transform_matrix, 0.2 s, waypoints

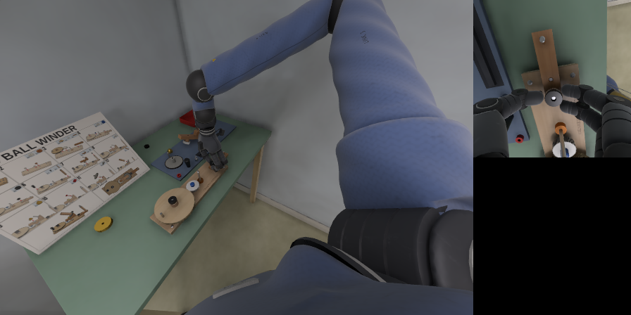R 624 -167 39, -1 1 -100, -95 -32 1, 28, tips 0 -26 158, 15 24 160, -15 24 160. Base. Camera 129 -42 577, 63 -32 -70, -45 -89 0
matrix: 0.315 -0.949 -0.009 0.624 -0.949 -0.315 0.006 -0.167 -0.009 0.007 -1.000 0.039; gripper: 0.028; thumb: 0.000 -0.026 0.158; index: 0.015 0.024 0.160; middle: -0.015 0.024 0.160
base: 0.000 0.000 0.000

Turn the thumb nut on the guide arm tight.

matrix: 0.891 -0.453 -0.011 0.622 -0.453 -0.891 0.012 -0.166 -0.015 -0.006 -1.000 0.041; gripper: 0.026; thumb: 0.000 -0.025 0.158; middle: -0.015 0.025 0.160
